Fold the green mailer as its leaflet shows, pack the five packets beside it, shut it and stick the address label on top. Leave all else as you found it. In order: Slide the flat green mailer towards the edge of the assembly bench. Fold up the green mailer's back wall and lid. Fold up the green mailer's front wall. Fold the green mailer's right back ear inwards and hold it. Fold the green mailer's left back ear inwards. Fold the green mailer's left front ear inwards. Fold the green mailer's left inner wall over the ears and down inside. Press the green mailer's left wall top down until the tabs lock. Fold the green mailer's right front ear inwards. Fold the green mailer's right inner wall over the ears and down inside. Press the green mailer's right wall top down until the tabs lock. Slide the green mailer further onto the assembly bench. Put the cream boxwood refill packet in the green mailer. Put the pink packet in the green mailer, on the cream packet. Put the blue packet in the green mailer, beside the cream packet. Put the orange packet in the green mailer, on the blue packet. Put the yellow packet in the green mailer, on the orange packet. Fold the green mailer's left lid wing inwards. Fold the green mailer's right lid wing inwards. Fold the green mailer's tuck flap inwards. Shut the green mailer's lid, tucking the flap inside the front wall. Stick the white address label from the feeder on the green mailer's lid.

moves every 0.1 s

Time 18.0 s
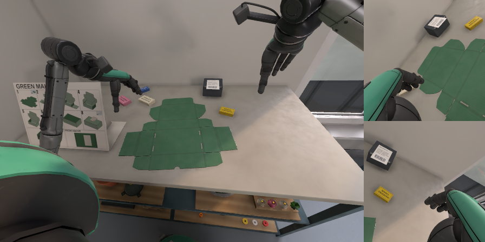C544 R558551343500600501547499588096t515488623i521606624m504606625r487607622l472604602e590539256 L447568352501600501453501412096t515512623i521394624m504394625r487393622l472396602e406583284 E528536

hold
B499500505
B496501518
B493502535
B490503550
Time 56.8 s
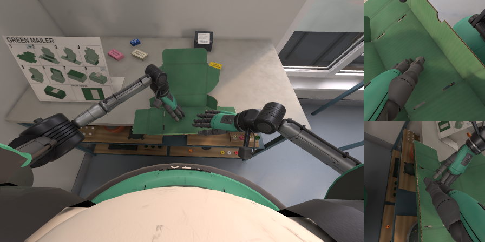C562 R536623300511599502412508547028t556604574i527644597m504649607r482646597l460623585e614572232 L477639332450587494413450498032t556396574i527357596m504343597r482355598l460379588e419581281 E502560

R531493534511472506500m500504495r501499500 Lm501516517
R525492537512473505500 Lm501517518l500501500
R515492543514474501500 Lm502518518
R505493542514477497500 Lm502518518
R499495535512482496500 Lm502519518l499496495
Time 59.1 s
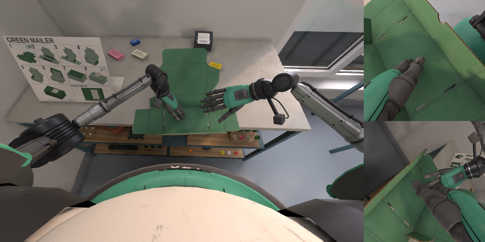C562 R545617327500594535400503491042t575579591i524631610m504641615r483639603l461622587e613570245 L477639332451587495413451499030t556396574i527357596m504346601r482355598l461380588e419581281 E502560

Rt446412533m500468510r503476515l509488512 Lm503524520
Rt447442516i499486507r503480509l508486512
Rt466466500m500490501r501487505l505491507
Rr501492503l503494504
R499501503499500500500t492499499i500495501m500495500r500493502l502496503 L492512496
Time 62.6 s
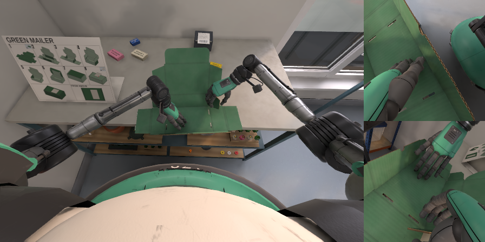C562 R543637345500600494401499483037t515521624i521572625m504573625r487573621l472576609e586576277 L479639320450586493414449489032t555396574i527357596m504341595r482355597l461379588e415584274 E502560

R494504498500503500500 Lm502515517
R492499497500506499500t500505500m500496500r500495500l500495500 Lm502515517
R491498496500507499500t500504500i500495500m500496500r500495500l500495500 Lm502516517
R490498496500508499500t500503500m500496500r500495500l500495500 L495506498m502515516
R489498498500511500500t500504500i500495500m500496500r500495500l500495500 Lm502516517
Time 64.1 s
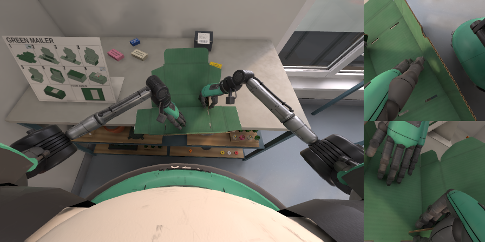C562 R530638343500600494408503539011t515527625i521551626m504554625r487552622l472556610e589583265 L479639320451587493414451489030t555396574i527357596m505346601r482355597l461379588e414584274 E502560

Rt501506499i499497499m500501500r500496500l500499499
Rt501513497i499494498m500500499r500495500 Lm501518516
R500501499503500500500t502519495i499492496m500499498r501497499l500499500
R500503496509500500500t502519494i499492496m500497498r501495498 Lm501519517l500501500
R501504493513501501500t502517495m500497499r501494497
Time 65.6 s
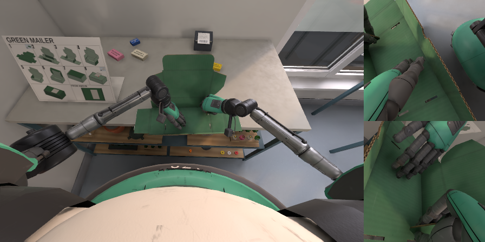C562 R530642338499593537408484535000t515534624i521546624m504551624r487552623l472557609e599585245 L479639320451587494414451489030t555396574i527357596m505347602r482355597l461379588e414584274 E502560

R501502501t503524490i498487494m500496498r502493497 Lm500518516
R501507501t505537481i497480489m501492496r502492496l501496499
R501511501t505540478i497478487m501491495r502491496 Lm500518516
R501515501t506541478i497476486m501490495r501492496
R502516502r501494497
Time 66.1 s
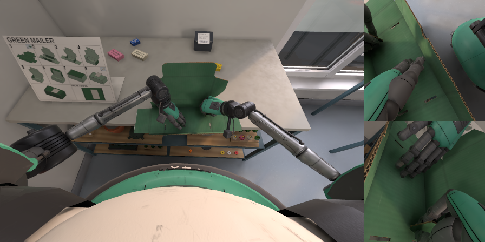C562 R529645338498593538408484535000t516536623i521547625m506549623r487550622l473554609e598586246 L479639320451587494414451489030t555396574i527357596m504346601r482355597l461379588e415584274 E502560

R503516503i497475485l499498500
R503517503t505540477i497476486m498492496
R503518503
R503519503
R503520503l501498499
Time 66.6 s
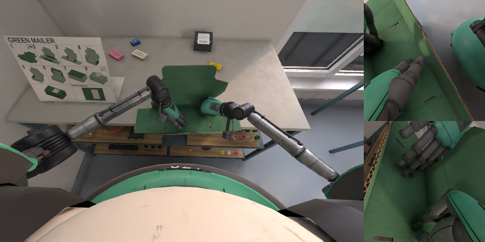C562 R529646339498592539408483535000t515537623i521547625m505549623r487550621l472553609e598586246 L479639320451587494414450489030t555396574i527357596m503347602r482355597l461379588e415584275 E502560

Lm503519517
hold
hold
R503520504 L495494500m504518517
L496481499498499505500
L501476498501493497500m502511509
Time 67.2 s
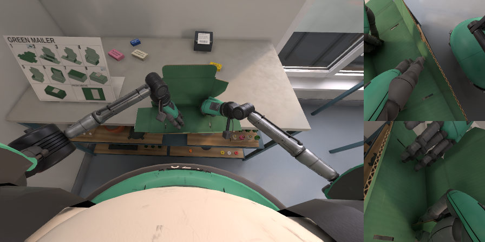C562 R530646339498592539408483535000t515537623i521547625m505549623r488550621l472553609e598586246 L478634319450586493415449487021t556396574i527357596m507364618r482355597l460379588e414583275 E502560

L506476496504486488500m499490491
L508479493505482483500m498484485
L510481492506482482500m498485486l500501500
L513484493507482482500
L517487496508482481500m499497496
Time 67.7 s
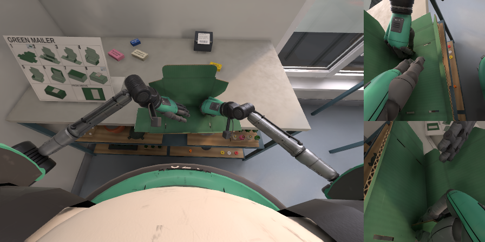C562 R530646339498592539408483535000t515537623i521547625m505549623r488550621l472553609e598586246 L485623314482598492412480456029t556396574i527357596m504348603r482355597l461382591e404584264 E502560

L525490499511483482500l499496495
L532492501513484483500m500499499
L538494503514484483500
L540496504515484483500
L541497504515484483500
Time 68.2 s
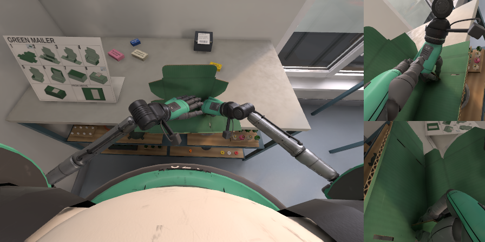C562 R530646339498592539408483535000t515537623i521547625m505549623r488550621l472553609e598586246 L503619314513598516430520432030t556396574i527357596m504346602r482355597l460380588e408591248 E502560

L540497506515485484500
L534499514511488489500
L527501524507492494500
R503520502 L519504532504495497500
L512506535502496499500
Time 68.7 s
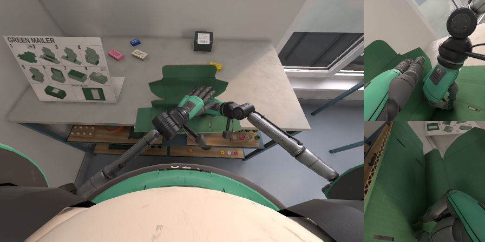C562 R530646339498592539408483535000t515537623i521547625m505549623r487550621l472553609e598586246 L517618324523592533446540426030t556396574i527357596m504346602r482355597l460379588e424599240 E502560

L505508537501498499500
L501508538r500501500
L499509539500500500500
L499508534r499501500
L497503509498501501500
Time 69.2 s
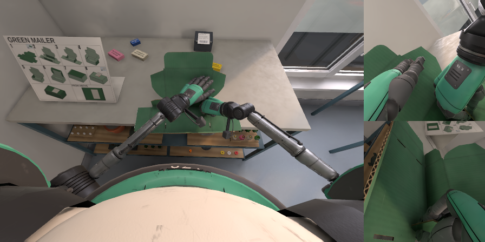C562 R530646339498592539408483535000t515537623i521547625m505549623r488550621l472553609e598586246 L518621340523591534447541426030t556396574i527357596m504346602r485356598l460379588e429599251 E502560

L493497480497502502500r497501501
L483493460495503503500
L471493455493504504500r497501502
L455497466492506505500r499499500
L442502480491507507500r501499499
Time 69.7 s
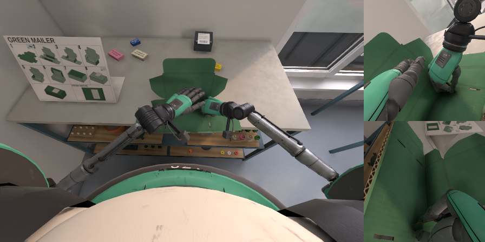C562 R530646340498592540408483535000t515537623i521547625m505549623r487550621l472553609e598586246 L502619321519595524439531427030t556396574i527357596m504346602r481355598l460379588e414595243 E502560

L435503490490508508500
R503521501 L434502494489508509500
L434500500487510513500
L435498506485512518500
L435497510484513520500
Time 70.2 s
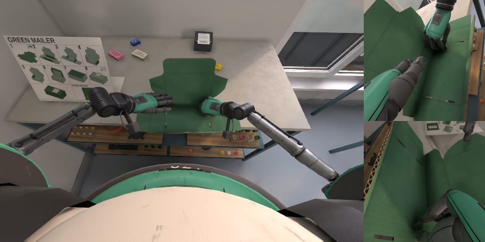C562 R530646340498592540408483535000t515537623i521547625m505549623r488550621l472553609e598586246 L468619318498600503423500436030t556396574i527357596m504346602r482355597l460379588e386572248 E502560

L435497510483513520500
L435497510483512520500
L436498512484512520500l500501500
L445503524485513520500
L457509538487514519500
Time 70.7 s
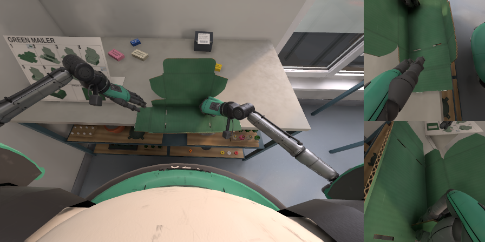C562 R530646340498592540408483535000t515537623i521547625m505549623r487550621l472553609e598586247 L435619325462591483419458460030t556396574i527357596m504346602r482355597l461382591e382561258 E502560

L474515553489513517500l499496495
L489519560492512516500
L507520552495510513500
L520518537497508509500
L528514520
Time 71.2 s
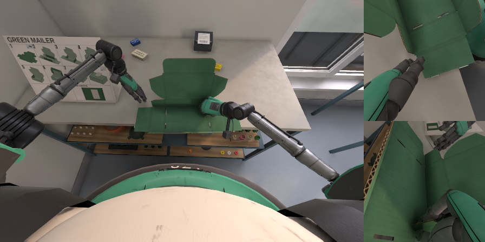C562 R530646339498592539408483535000t515537623i521547625m505549623r487550621l472553609e598586246 L433626346442579481424439478030t556396574i527357596m504346602r482355597l460380588e402569281 E502560

L531511507500502502500
L527508501500501501500
L520507501i501500500
L514505502
L510504503
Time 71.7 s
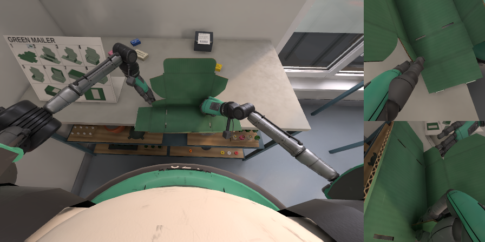C562 R530646340498592540408483536000t515537623i521547625m505549623r488550621l472553609e598586246 L444629347440578482425437479028t556396574i526360600m504346602r482355597l460380588e409572284 E502560

Li502494494
Li501496496
Li501496496
Li501497496
Li501498497
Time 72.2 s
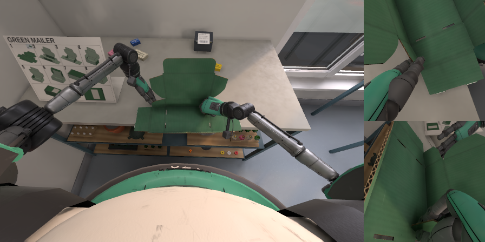C562 R530646340498592540408483535000t515537623i521547625m505549623r488550621l472553609e598586246 L444629347440578482425437479031t556396574i527354594m504346602r482355597l460379588e410572285 E502560

L501503505i501498497
Li501500500l500498497
L501503504
hold
Li500502502
L500502502i500502503
L502501493500500499500i500502503
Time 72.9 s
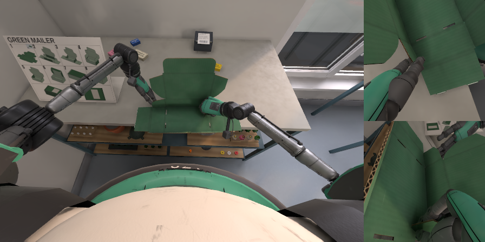C562 R530646339498592540408483535000t515537623i521547625m505549623r488550621l472553609e598586246 L444629348440578482425437479031t556396574i527355594m504346602r482355597l461380588e410572285 E502560

L504500483i500502503
L504501477501499499500i501503503
L505503476502497499500
L506505477504496498500
L509507478506496498500
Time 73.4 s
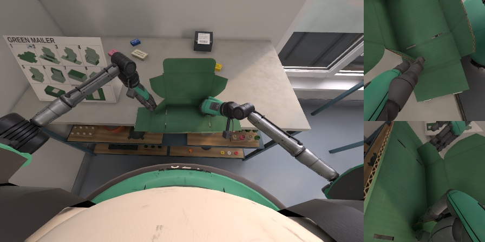C562 R530646340498592540408483535000t515537623i521547625m505549623r488550621l472553609e598586246 L446630335443580484424441473029t556396574i526358598m504346602r482355597l461380588e402574276 E502560

L512508479507495497500i502499499
L514509481507494495500
L516509483507493493500
L518510483506492492500i503498498
L522512484506491492500i505496496
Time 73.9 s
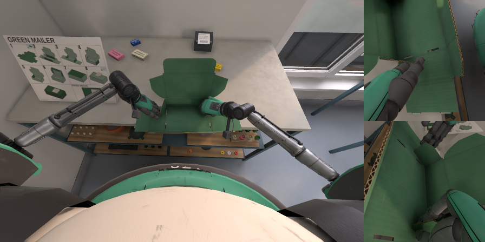C562 R530646340498592540408483535000t515537623i521547625m505549623r488550621l472553609e598586246 L453634324453587489424453456028t556396574i524361602m504346602r482355597l461379588e396576265 E502560

L522510489506491493500i505496496
L516507494504495495500i501498497m504498498
Li500499499m505494494
L497495498497503499500i498500499m508493493
L485485494494503499500m509493492
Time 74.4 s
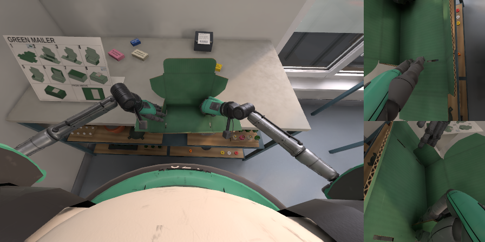C562 R530646340498592539408483536000t515537623i521548625m505549623r488550621l472553609e598586246 L458636319461591490426462445028t556396574i528356596m498351606r482355597l461379588e394577259 E502560

L479469489493501498500m508495494
L479458482492499497500m505497496
L480458472492500496500m501499499
L481467464493500497500m499500501
L481484456495502499500m498501502
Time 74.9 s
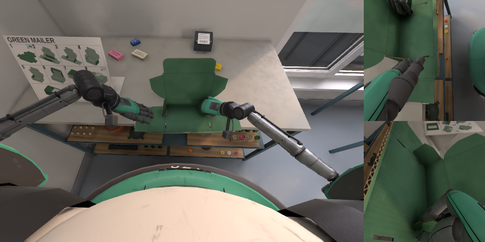C562 R530646340498592540408483535000t515537623i521548625m505549623r488550621l472553609e598586246 L447617306466592481423461450030t556396574i526357596m506346600r482355597l461379588e379559252 E502560

L482499451497504500500
L485506456498504500500
L489507469498503500500
L494505486
L498502497
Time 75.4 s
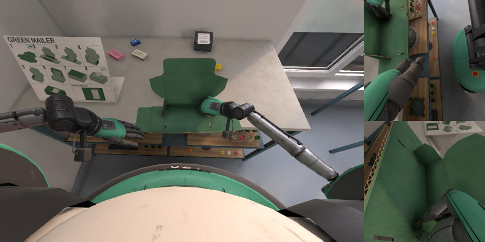C562 R530646340498592540408483535000t515537623i521548625m505549623r488550621l472553609e598586246 L440618286465592480420460455030t556396574i526357596m505346602r482355597l461379588e371531246 E502560

hold
hold
Ll500501500
hold
L502500509
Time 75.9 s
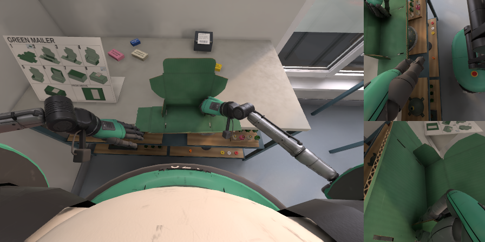C562 R530646340498592540408483535000t515537623i521548625m505549623r488550621l472553609e598586246 L439618285465591480420459455030t556396574i526357596m505346602r482355597l461382591e371531246 E502560

L505498522500499501500l499496495
L508496536499498501500
L510495549499497501500e515563514
L512499555500499502500
L513507556503502504500
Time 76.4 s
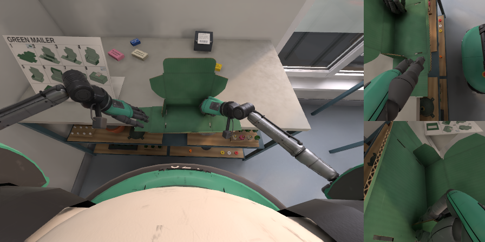C562 R530646340498592540408483536000t515537623i521548625m505549623r488550621l472553609e598586246 L444617306463591479422458453030t556396574i526357596m505346602r482355597l461380588e377555251 E502560

L514516552506506505500
L513525549509509506500
L510533540509509506500
L506541525506506504500
L507537510503501501500
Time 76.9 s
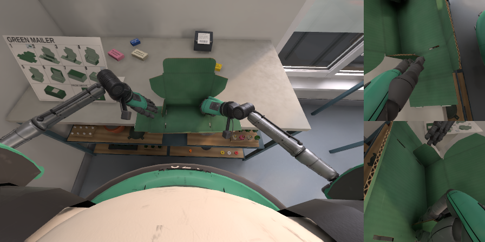C562 R530646339498592539408483536000t515537622i521548625m505549623r488550621l472553609e598586246 L449632325454589494421456457030t556396574i526357596m505346602r482355597l461379588e391572262 E502560

L514523498501497500500
L520510493501494499500
L524506492502492497500
L525505493501490496500i500501501
L527503495499487496500i500499500m502499498
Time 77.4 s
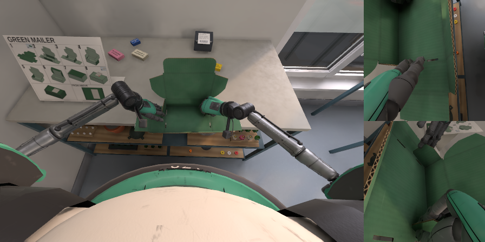C562 R530646340498592540408483536000t515537622i521548625m505549623r488550621l472553609e598586246 L459636320459591489427461444026t556396574i526358597m499354609r482355597l461379588e396578260 E502560

L529502496496486496500i500499500m504497496
L531501497495485496500m507493493
L528500499495488497500m508490491
L518500501m510488489
L503499500499504500500m512488488
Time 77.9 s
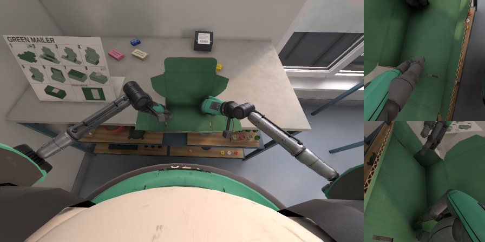C562 R530646340498592540408483536000t515537622i521548625m505549623r488550621l473552609e598586246 L468636318467591476440460431025t556396574i526356597m495357612r482355597l461379588e403584261 E502560

L486497496501511500500m514485484
L471488493500515500500m514486484
L460473490497514498500m512488485
L457463484494511497500m508493489
L459460474493508496500m498502503
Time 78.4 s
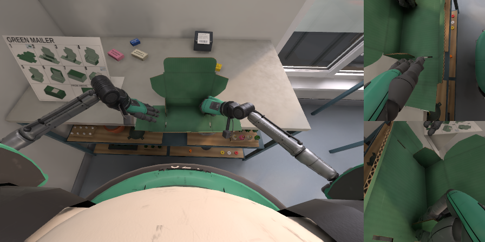C562 R530646340498592540408483536000t515538622i521548625m505549623r488550621l473552609e598586246 L450624311465592480427460445033t556396574i526356597m512340592r482355597l460379588e388572255 E502560

L465471462494506497500m494504507
L473491451496504499500m493506509
L481505449498503500500l500501500
L487508457
L492506473499502500500
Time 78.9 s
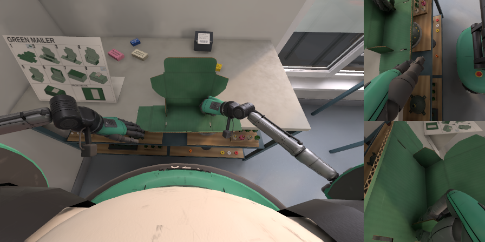C562 R530646340498592540408483536000t515538622i521548625m505549623r488550621l473552609e598586246 L439621287466592479423460451030t556396574i526356597m504346602r482355597l461382591e372536245 E502560

L496504489498501500500l499496495
hold
hold
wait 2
L501500503
L501499503
